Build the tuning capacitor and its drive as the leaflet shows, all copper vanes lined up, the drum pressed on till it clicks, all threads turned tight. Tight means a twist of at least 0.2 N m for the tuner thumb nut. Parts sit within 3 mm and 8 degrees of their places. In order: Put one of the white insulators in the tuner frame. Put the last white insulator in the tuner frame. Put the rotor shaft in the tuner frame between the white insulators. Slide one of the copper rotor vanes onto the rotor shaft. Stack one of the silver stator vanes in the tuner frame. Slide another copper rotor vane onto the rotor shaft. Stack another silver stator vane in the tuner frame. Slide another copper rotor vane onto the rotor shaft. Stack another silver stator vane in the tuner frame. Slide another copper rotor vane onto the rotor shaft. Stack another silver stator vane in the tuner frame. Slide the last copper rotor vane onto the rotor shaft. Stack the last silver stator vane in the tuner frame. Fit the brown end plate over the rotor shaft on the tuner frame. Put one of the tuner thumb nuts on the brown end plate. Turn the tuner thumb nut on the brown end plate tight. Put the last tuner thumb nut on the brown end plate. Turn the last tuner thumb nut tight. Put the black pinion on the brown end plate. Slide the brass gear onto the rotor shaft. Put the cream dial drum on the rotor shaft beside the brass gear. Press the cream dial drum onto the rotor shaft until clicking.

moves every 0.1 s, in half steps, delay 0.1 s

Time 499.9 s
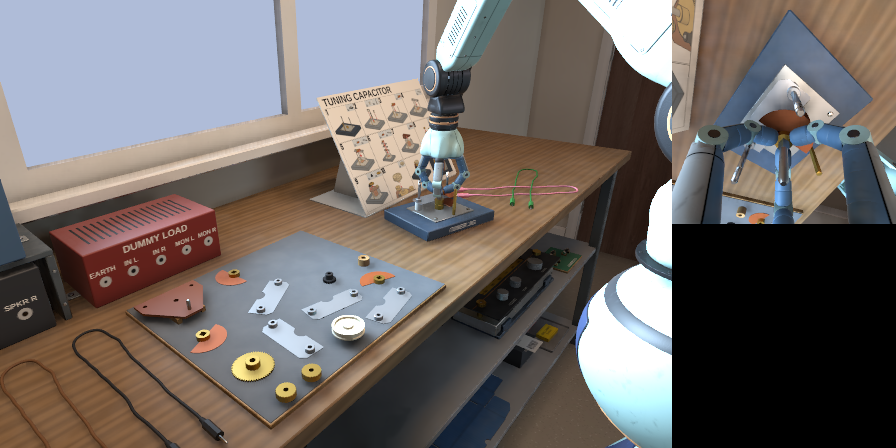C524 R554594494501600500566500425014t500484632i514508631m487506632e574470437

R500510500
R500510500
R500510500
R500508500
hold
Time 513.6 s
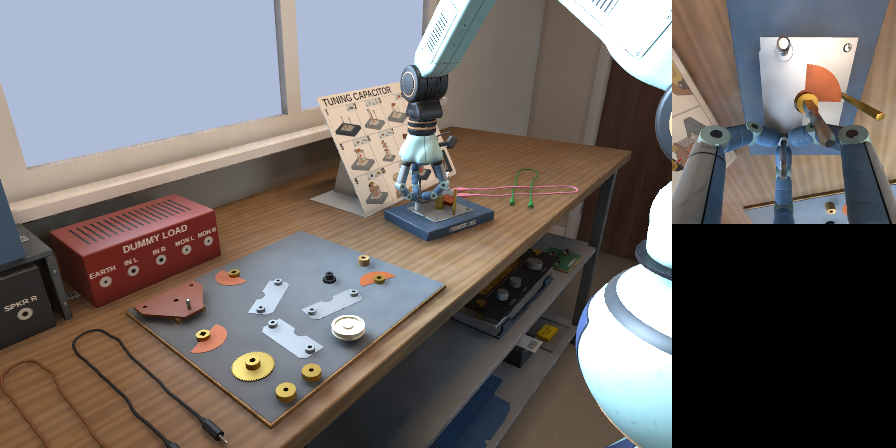C524 R543596493500600500504500400013t500486631i513507631m488507632e568474437

Rt500498500
Rt500498500
hold
Rt500499500
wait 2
R500490502t500501500
R500476502
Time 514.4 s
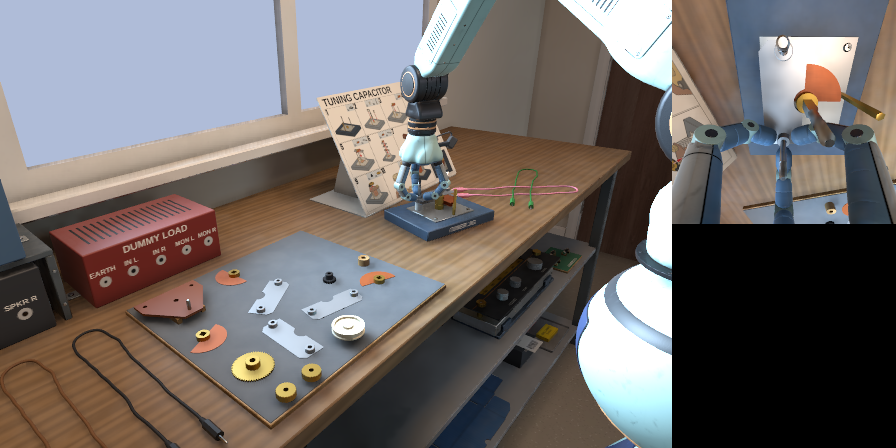C524 R543596493500600500504500400019t500482631i516509631m485508633e568474437

R500454500t500500501m499501500
R500438500t500499501i500500501
R498428498m499501500
R496432494t500493501i505503501m494503500
R490452478
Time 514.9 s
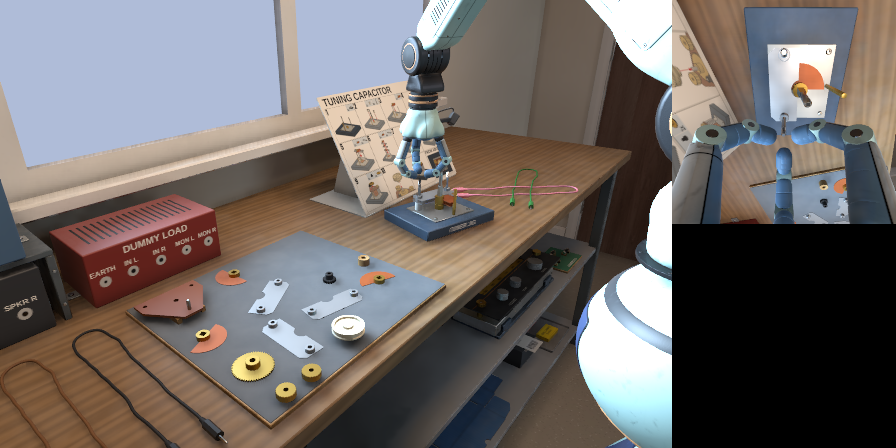C524 R542581493500600500504500400020t500482632i516509632m484509633e571467432

R483478458
R475502435
R466518417500502500500
R462528405500504500500
R458532397498506500500
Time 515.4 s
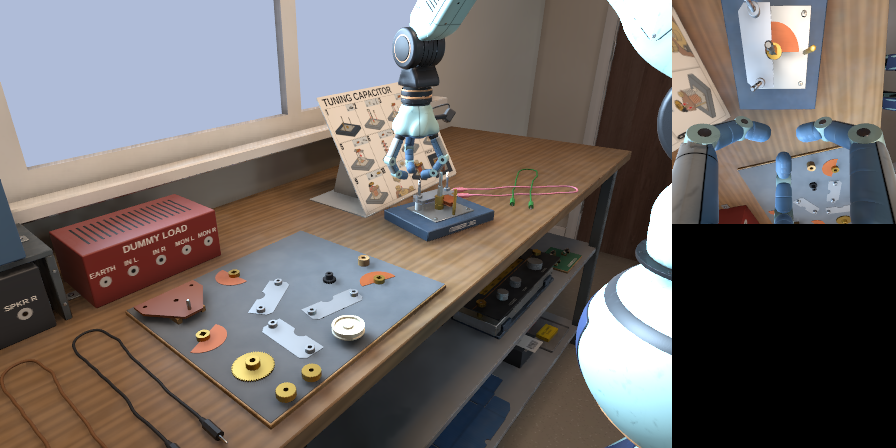C524 R536579476500600501503501400032t500476633i521512633m479512633e570460423

R456534393498506500500
R458536393498506500500
R460536393500504500500
R460534397500504500500
R458536395498504500500
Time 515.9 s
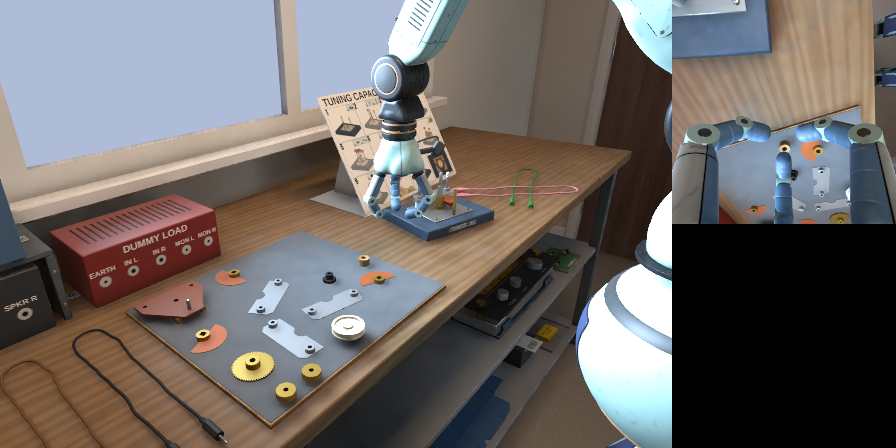C524 R525589447501600501498501400032t500476633i521512633m479512633e562457413

R460536403498504502500
R468538423
R479538442498502500500
R487530466
R494524484
